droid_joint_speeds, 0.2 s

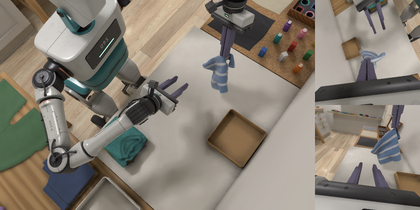R joints 89 43 -75 106 -66 51 -24, 470 27 173, 11 83 -55, 99 -14 -1, 40. L joints 121 24 -90 50 -64 101 -78, 577 157 290, 14 -31 -94, -91 32 -25, 2. Torso joints 219. Base. Camera 692 -330 1065, -26 25 -93, 85 52 -10

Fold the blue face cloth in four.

[-0.37, 0.05, 0.09, 0.01, 0.02, -0.43, -0.29, 0.69, 0.17, 0.03, -0.15, 0.01, 0.12, -0.05, -0.04, 0.99, -0.002, 0.000, 0.000, 0.00]
